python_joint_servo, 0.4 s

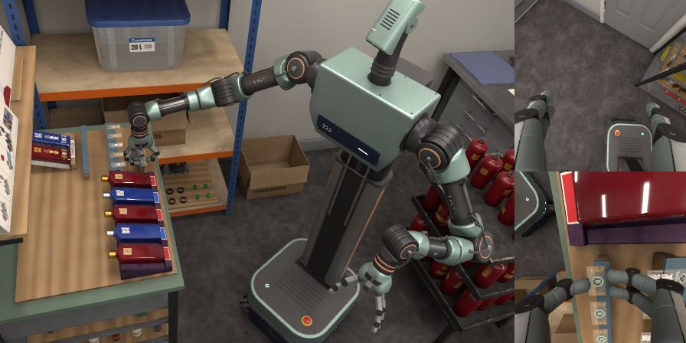R joints 16 48 51 46 -80 2, 418 -639 45, -1 0 -100, 86 -51 -1, 21, tips 0 -21 130, 12 16 130, -12 18 131. L joints -10 41 137 32 -92 119, 421 310 212, 43 0 -90, 0 -100 0, 126, tips 0 75 145, 12 -74 147, -12 -74 147. Torso joints 785. Base. Camera 1157 427 1331, -58 -41 -71, -67 73 13
right.servo_j([0.288, 0.837, 0.896, 0.807, -1.402, 0.041])
right.gripper.move(0.021)
right.move_thumb(0.000, -0.021, 0.130)
right.move_index(0.012, 0.016, 0.130)
right.move_middle(-0.012, 0.018, 0.131)
left.servo_j([-0.181, 0.712, 2.387, 0.557, -1.613, 2.071])
left.gripper.move(0.126)
left.move_thumb(0.000, 0.075, 0.145)
left.move_index(0.012, -0.074, 0.147)
left.move_middle(-0.012, -0.074, 0.147)
torso.move(0.785)
base.move(0.000, 0.000, 0.000)

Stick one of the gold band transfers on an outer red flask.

right.servo_j([0.427, 0.798, 0.736, 0.717, -1.477, -0.039])
right.gripper.move(0.018)
right.move_thumb(0.000, -0.018, 0.130)
right.move_index(0.012, 0.018, 0.131)
right.move_middle(-0.012, 0.017, 0.131)
left.servo_j([-0.183, 0.716, 2.390, 0.559, -1.611, 2.075])
